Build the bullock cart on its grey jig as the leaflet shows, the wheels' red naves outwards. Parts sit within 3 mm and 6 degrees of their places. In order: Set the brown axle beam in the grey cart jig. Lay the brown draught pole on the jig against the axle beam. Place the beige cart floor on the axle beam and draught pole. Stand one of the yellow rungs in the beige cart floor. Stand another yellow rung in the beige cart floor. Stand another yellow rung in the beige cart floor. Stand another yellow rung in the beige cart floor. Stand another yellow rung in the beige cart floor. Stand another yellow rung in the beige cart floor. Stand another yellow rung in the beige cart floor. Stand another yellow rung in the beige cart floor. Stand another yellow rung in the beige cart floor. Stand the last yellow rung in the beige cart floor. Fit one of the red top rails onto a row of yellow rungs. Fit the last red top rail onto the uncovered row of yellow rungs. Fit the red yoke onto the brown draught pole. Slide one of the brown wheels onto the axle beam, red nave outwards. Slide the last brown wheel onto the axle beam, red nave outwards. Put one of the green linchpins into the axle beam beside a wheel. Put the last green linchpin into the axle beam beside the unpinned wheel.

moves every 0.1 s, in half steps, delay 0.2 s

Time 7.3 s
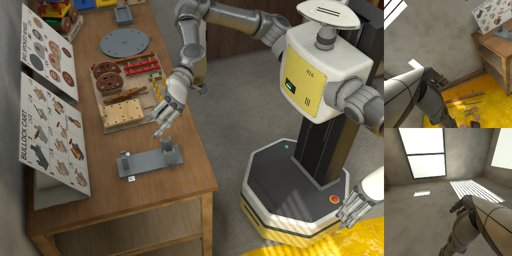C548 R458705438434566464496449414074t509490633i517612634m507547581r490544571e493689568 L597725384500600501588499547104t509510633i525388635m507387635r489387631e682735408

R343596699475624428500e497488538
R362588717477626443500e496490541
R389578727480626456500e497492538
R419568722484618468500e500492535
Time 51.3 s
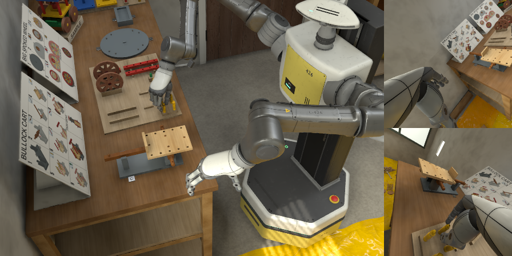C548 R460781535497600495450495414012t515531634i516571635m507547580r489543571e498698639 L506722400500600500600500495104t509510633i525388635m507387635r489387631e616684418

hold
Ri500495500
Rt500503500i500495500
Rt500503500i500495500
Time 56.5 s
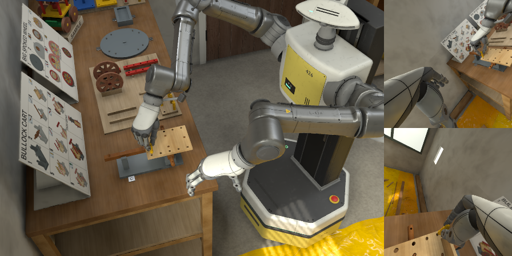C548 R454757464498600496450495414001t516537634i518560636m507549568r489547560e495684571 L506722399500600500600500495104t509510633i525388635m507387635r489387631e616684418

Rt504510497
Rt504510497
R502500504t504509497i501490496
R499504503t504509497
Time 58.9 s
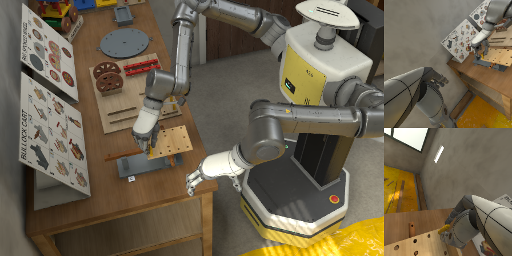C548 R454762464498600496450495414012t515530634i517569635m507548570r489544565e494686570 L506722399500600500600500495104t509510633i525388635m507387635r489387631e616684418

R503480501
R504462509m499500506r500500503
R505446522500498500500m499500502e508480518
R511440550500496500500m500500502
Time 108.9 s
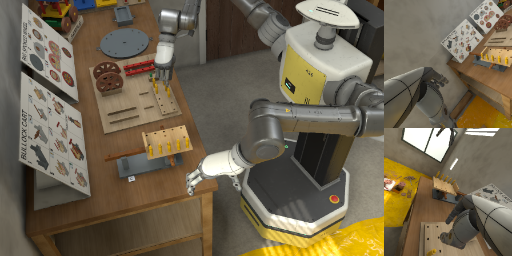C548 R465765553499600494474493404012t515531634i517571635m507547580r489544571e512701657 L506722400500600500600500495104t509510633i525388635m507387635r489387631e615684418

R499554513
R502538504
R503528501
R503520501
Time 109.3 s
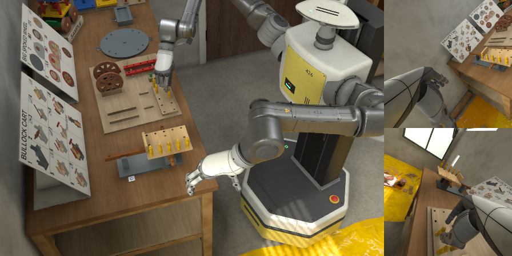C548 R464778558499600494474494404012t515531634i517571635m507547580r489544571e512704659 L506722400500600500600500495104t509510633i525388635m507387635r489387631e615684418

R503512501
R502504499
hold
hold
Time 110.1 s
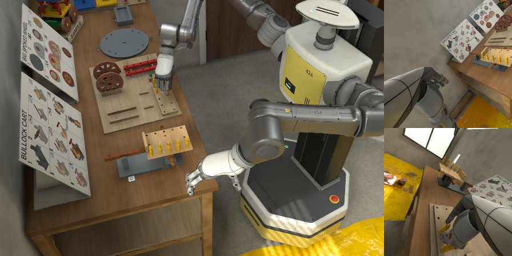C548 R464781558499600494474494404012t515531634i517571635m507547580r489544571e511705658 L506722400500600500600500495104t509510633i525388635m507387635r489387631e615684418

hold
hold
hold
R500498500t501503500i500497500
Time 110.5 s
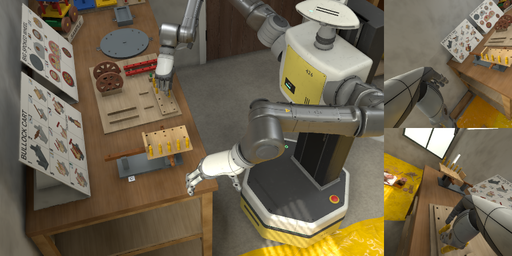C548 R464781557499600494474494404012t515531634i517571635m507547580r489544571e511705658 L506722400500600500600500495104t509510633i525388635m507387635r489387631e615684418

R500496500t501504500i500496500
Rt501504500i500495500
Rt500504500i500495500
Rt500503500i500495500
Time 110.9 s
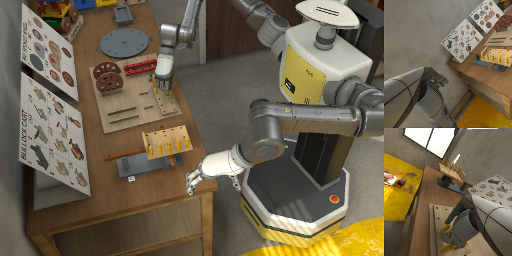C548 R464781557499600494474494404007t516535634i517567635m507547580r489544571e511705658 L506722400500600500600500495104t509510633i525388635m507387635r489387631e615684418

Rt501503500i501495500
Rt501504500i501495500
Rt500501500i500498500
Rt500505499i500495498m500500499r500500499
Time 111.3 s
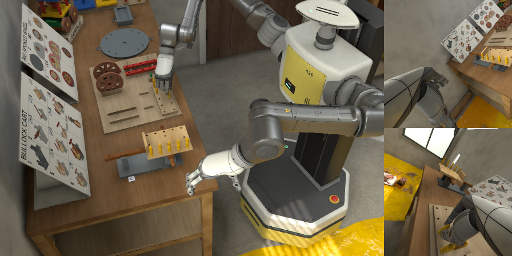C548 R464781557499600494474494404002t516537634i517563636m507547580r489544571e511705658 L506722400500600500600500495104t509510633i525388635m507387635r489387631e615684418

Rt501509497i502490496m500500496r500500497
R503496501t501510496
R503486501t501511497i502490497m500500497r500500497
R502474499t501511497m500500497r500500497
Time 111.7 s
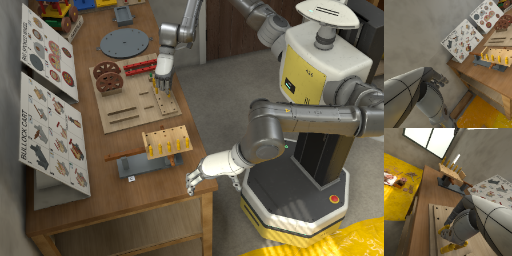C548 R464781557499600494474494404000t516538634i518561635m507547577r489544569e511705658 L506722400500600500600500495104t509510633i525388635m507387635r489387631e615684418

R502462499t501510497m500500497r500500497e503486497
R501454497t501510497m500500497r500500497
R497446484502494499500t501510497m500500497r500501497
R493440464502486499500
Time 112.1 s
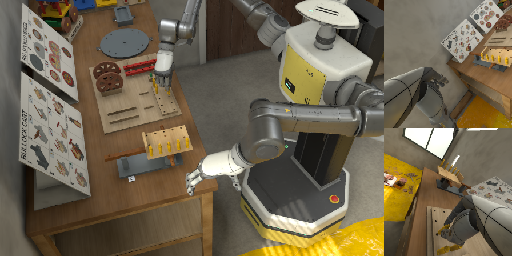C548 R464773557499600494474494404000t517538634i518561636m507547573r489544565e513703659 L506722400500600500600500495104t509510633i525388635m507387635r489387631e615683418

R488442438502474499500t501510497m500500497r500501497
R482446416500466500500
R480454406500458500500t501510497m500501497r500501498
R481460403500456500500e435486393
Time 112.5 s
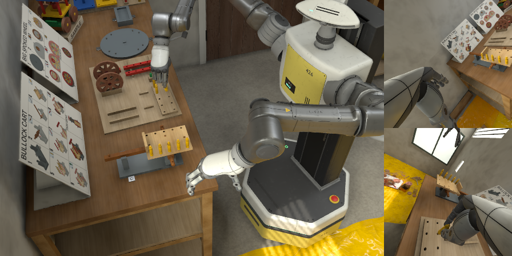C548 R461761543500600495494495400000t517538634i518561636m507548570r489545561e505698648 L506722400500600500600500495104t509510633i525388635m507387635r489387631e615683418

R482468405500454500500e439496387
R483470407498454501500e442508384
R481476408498452501500e444518378
R481480408500452500500
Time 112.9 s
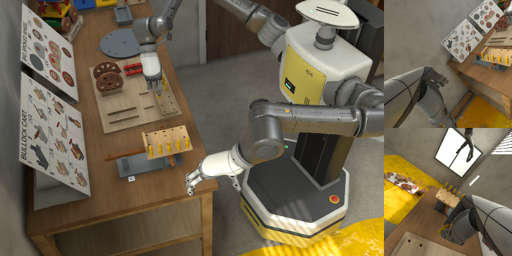C548 R457755525502600495524495403000t517538634i518561636m507548568r489546561e492697625 L506722400500600500600500495104t509510633i525388635m507387635r489387631e616684418

R479484404500454500500
R478486401501458502500
R478490401501462502500
R481496403501468502500e501530331
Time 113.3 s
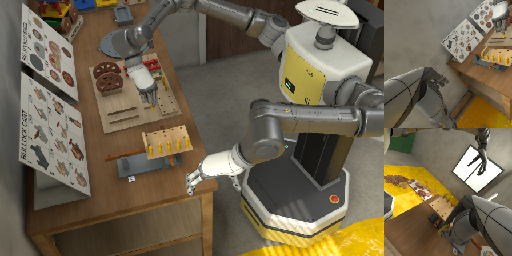C548 R452751504503600496555495417000t517538634i518561636m507548568r489546561e483703596 L506722400500600500600500495104t509510633i525388635m507387635r489387631e616683418

R486508425501478502500e510528360
R491518449499486503500e512528398
R493524479
R498524496
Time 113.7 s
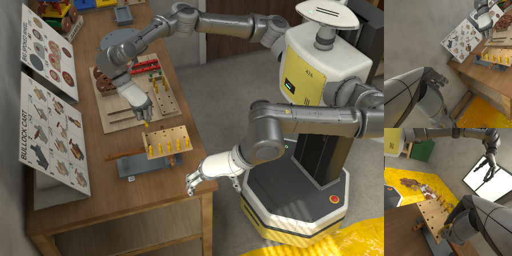C548 R449753487504600497570495429000t517538634i518561636m507548568r489546561e484708569 L506722399500600500600500495104t509510633i525388635m507387635r489387631e616684418

R501518506
R502512505
hold
hold
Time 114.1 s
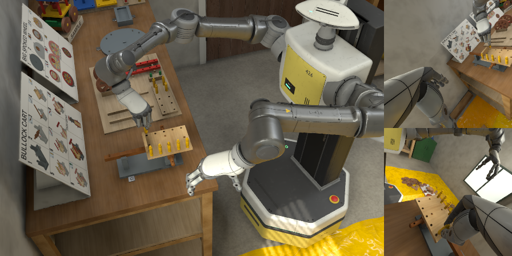C548 R448757487504600496570495429000t517538634i518561636m507548568r489546561e484711568 L506722400500600500600500495104t509510633i525388635m507387635r489387631e616684418

hold
R502498504
hold
hold
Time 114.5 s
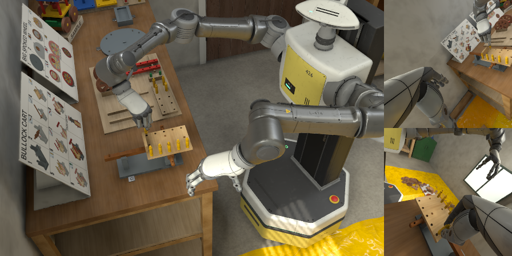C548 R448757487503600496570495429000t517538634i518561636m507548568r489546561e483711569 L506722399500600500600500495104t509510633i525388635m507387635r489387631e616684418

R502500504
R502500505
hold
hold
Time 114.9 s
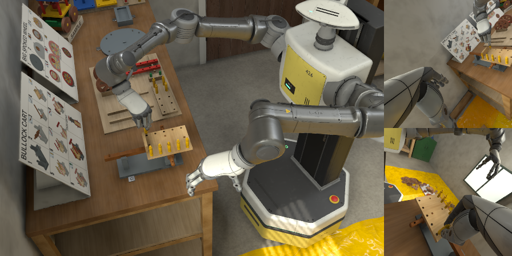C548 R448758487503600496570495429000t517538634i518561636m507548568r489546561e483711569 L506722399500600500600500495104t509510633i525388635m507387635r489387631e616684418

hold
R501502502499500498500
R501506502t503510497r500501499
R501510502
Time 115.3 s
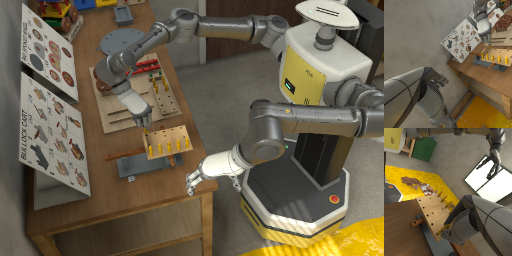C548 R448758487504600496570495429000t517538634i518561636m507548568r489546561e483711569 L506722399500600500600500495104t509510633i525388635m507387635r489387631e616684418

R503512503t504510497
R503514503t504510497
R502512504t504510497
R502506504t504510497
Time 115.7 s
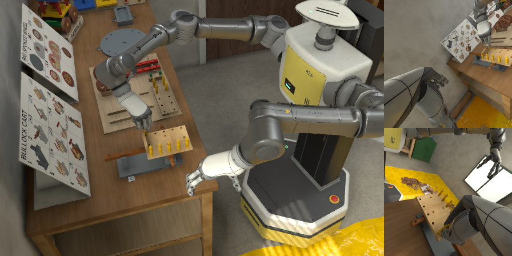C548 R448761487504600496570494429000t517538634i518561636m507548568r489547560e483713569 L506722399500600500600500495104t509510633i525388635m507387635r489387631e616684418

Rt504510497
Rt504510497
Rt504510497
Rt503508498i501493498
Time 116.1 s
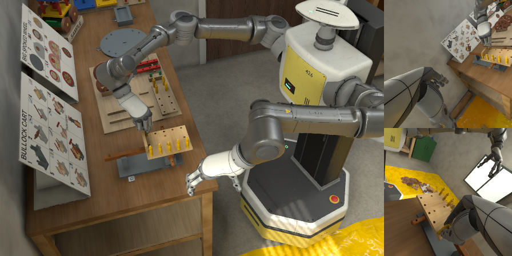C548 R448762487504600496570494429000t517538634i518561636m507548568r489547560e483713569 L506722399500600500600500495104t509510633i525388635m507387635r489387631e616684418

Rt501503499i500498499
Rt500499500i500501500
hold
Rt500499500
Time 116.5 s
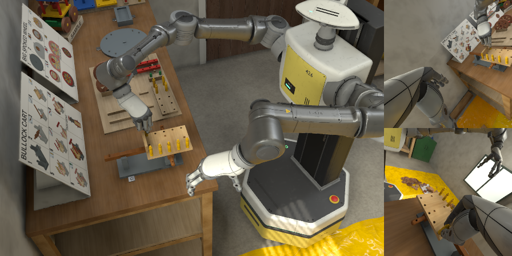C548 R448762487504600496570494429002t516538634i518563636m507548568r489547560e483713569 L506722399500600500600500495104t509510633i525388635m507387635r489387631e616684418

Rt500499500i500501500
Rt500497500i500503500
Rt499494500i499508500m500499503r500499503
Ri499506500m500497505r500497506
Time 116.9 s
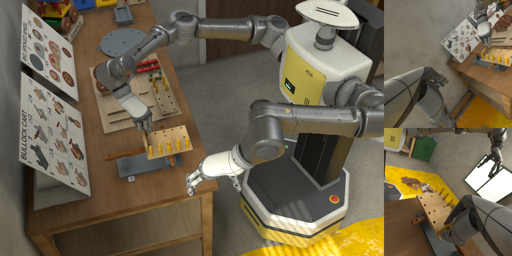C548 R448762487504600496570494429004t516536634i518564636m507548568r489547560e483713569 L506722399500600500600500495104t509510633i525388635m507387635r489387631e616684418

Rt500497500m500499508r500497508
Ri499501500m500500505r500498507
Rm500500503r500500505
Rm500500502r500500503
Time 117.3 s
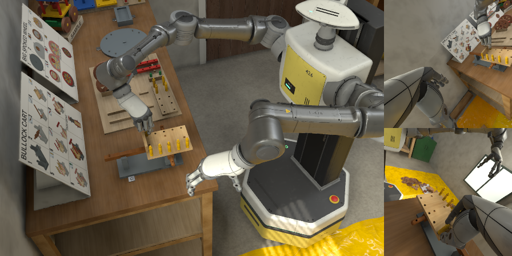C548 R448762487504600496570494429011t515531634i517570636m507547575r489543568e483713569 L506722399500600500600500495104t509510633i525388635m507387635r489387631e616684418

R503486503m500500502r500500502
R502472504m500500502
R501456513m499500502
R503448527m499500502
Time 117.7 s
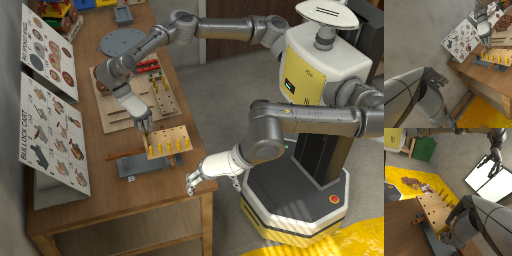C548 R448759487504600496570494429012t515531634i516570636m507546577r489543571e483712569 L506722399500600500600500495104t509510633i525388635m507387635r489387631e616684418

R506450557m500501502
R504458588
R505476614
R506492627
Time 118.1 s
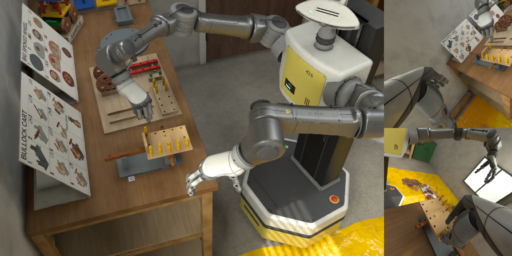C548 R448749497504600496570495429012t515531634i516571636m507547580r489543571e482707581 L506722399500600500600500495104t509510633i525388635m507387635r489387631e616684418

R507506633
R506518631501498497500e509506610
R507528628e515508603
R506536627e519514597
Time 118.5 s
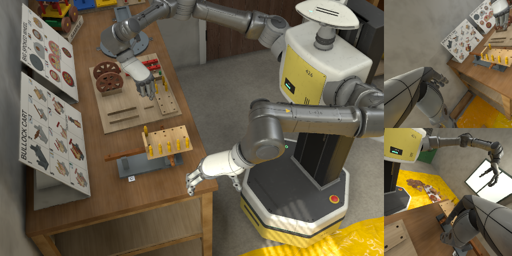C548 R449750524504600496570494429012t515531634i516570636m507547580r489543571e483707607 L506722400500600500600500495104t509510633i525388635m507387635r489387631e616684418

R505546625502500499500e522522593
R506554618e524522583
R506564607e524524573
R506574592e518526555
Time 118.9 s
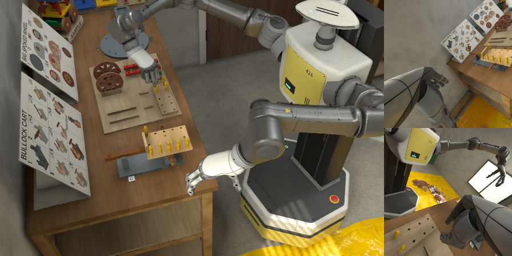C548 R451761552503600496570495429012t515531634i516570636m507547580r489543571e488710629 L506722400500600500600500495104t509510633i525388635m507387635r489387631e616684418

R505572561
R504562533
R501546513
R502534504
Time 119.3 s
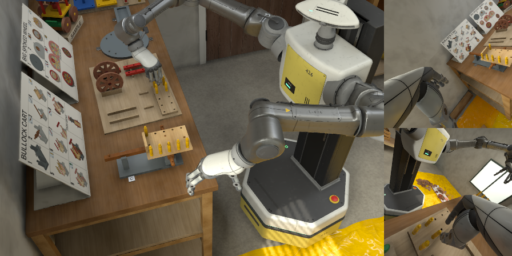C548 R451776564504600496570494429012t515531634i516570636m507547580r489543571e492715639 L506722400500600500600500495104t509510633i525388635m507387635r489387631e616684418

R504524500
R504514500
R502506499
hold
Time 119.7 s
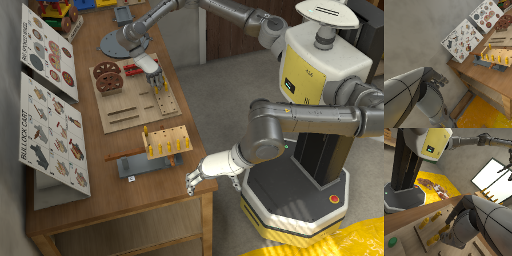C548 R451780564504600496570494429012t515531634i516571636m507547580r489543571e491718639 L506722400500600500600500495104t509510633i525388635m507387635r489387631e616684418

hold
hold
hold
hold
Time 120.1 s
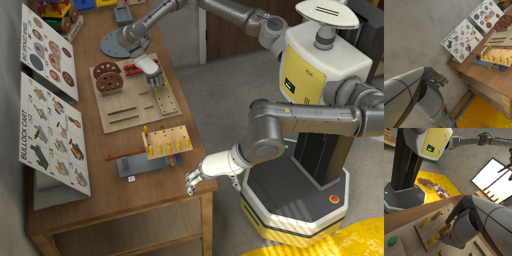C548 R451781564504600496570495429012t515531634i516571636m507547580r489543571e491718639 L506722400500600500600500495104t509510633i525388635m507387635r489387631e616684418

R502498499
R503498497
hold
hold
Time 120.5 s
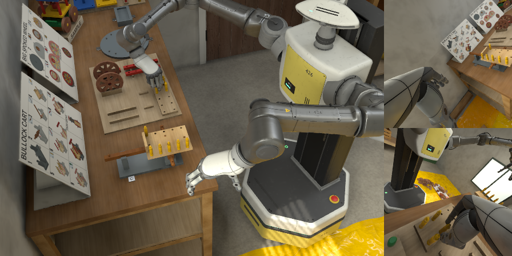C548 R451781564504600496570495429012t515531634i516570636m507547580r489543571e491718639 L506722400500600500600500495104t509510633i525388635m507387635r489387631e616684418

hold
Rt500503500i500495500
R501496502t501505500i501493500
Ri501493499
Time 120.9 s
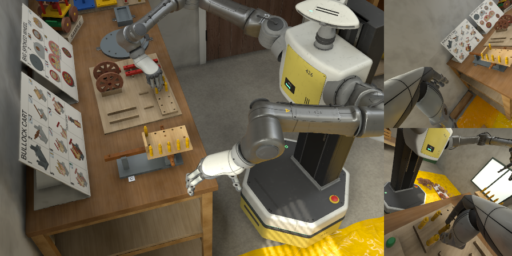C548 R451781564504600497570495429009t516532634i516568636m507547580r489543571e491718638 L506722400500600500600500495104t509510633i525388635m507387635r489387631e616684418

Rt501504500i501493499
Rt500504500i500494500
Rt501504500
Rt500503499i500498499
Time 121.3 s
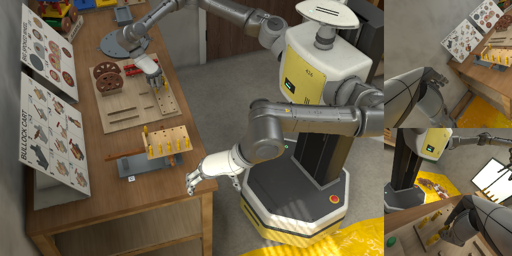C548 R451780564504600496570495429002t516536634i517562636m507547580r489543571e491718638 L506722400500600500600500495104t509510633i525388635m507387635r489387631e616684418

Rt500507497i501493496m500500497r500500497
Rt501509497i502491496
Rt500509497m500500496r500500497
Rt501510497i502491497m500500497r500500497
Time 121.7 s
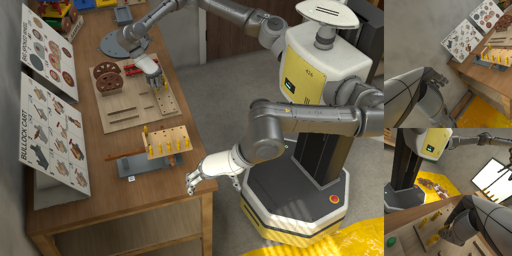C548 R451780564504600496570495429001t516537634i517561635m507547578r489543569e491718638 L506722400500600500600500495104t509510633i525388635m507387635r489387631e616684418

Rt500509498m500500497r500500497
Rt500509498m500500497r500500497
Rt501509498m500500497r500501497
hold
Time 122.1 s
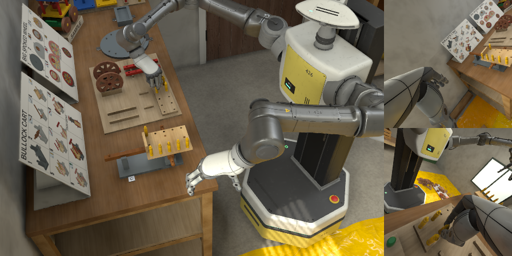C548 R451780564504600496570495429000t516538634i518561635m507547574r489543565e491718638 L506722400500600500600500495104t509510633i525388635m507387635r489387631e616684418

Rt501509497m500500497r500501497
hold
Rt501509497m500500497r500501498
hold
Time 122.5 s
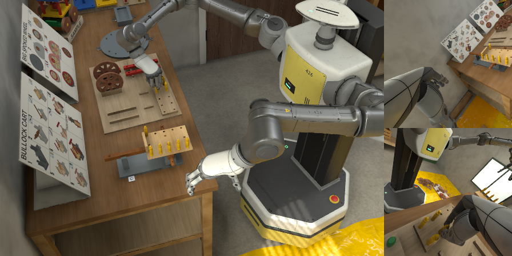C548 R451780564504600496570495429000t516538634i518561635m507548571r489545562e491718638 L506722400500600500600500495104t509510633i525388635m507387635r489387631e616684418

R502492499t501509498m500501498r500501499
R502482499
R502468499
R503458501
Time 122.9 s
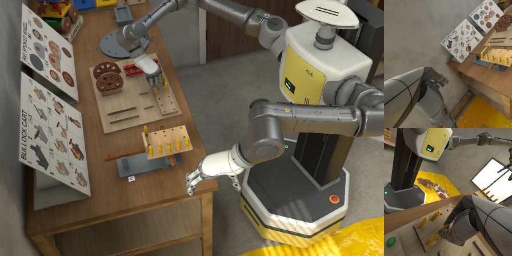C548 R451779564504600496570495429001t516538634i518561635m507548568r489546561e491717638 L506722400500600500600500495104t509510633i525388635m507387635r489387631e616684418

R505448491e499478487
R506442473
R506438445
R507440413
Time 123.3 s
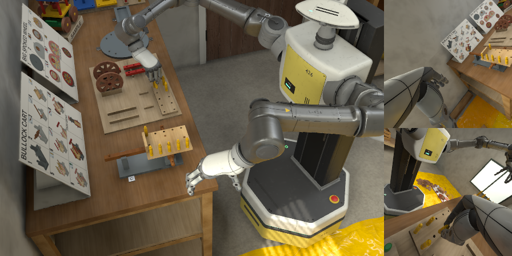C548 R451769561504600496570495429001t516538634i518561635m507549568r489546561e492713637 L506722400500600500600500495104t509510633i525388635m507387635r489387631e616684418

R509446389e468484418
R511452377e469482406
R512458374e473482400
R513466372
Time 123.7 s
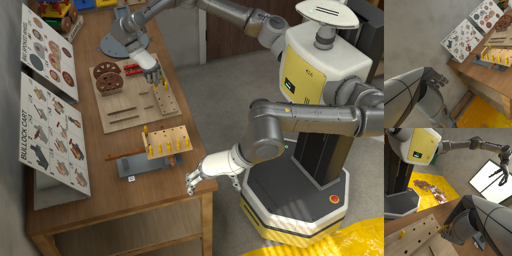C548 R452758540505600497570495429001t516538634i518561635m507549568r489546561e486710622 L506722400500600500600500495104t509510633i525388635m507387635r489387631e616684418

R511472372
R510478371e487494381
R511484372
R512492379
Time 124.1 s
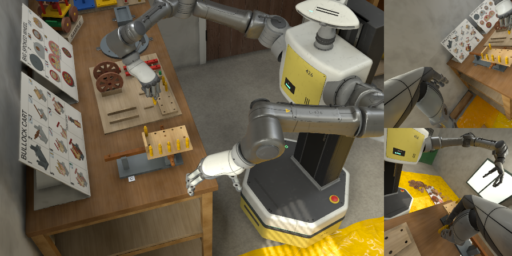C548 R454751512505600497570495429001t516538634i518561635m507549568r489546561e482707599 L506722400500600500600500495104t509510633i525388635m507387635r489387631e616684418

R510502399
R505514432e505512428
R503522463
R501524488
